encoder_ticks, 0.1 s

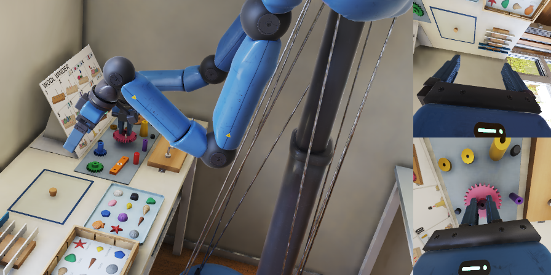R joints 2 18 57 -10 -74 -91, 529 -269 67, 1 -17 -99, -100 -4 -1, 21. L joints 13 2 129 6 -106 -10, 483 285 356, 43 0 -91, 0 100 0, 94. Torso joints 815. Base. Camera 31 1371 1071, 10 -86 -50, -97 -20 15
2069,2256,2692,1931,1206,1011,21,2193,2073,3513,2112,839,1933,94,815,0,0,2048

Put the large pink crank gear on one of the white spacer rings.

2062,2181,2866,1934,1098,1050,0,2193,2073,3514,2112,839,1933,94,815,0,0,2048
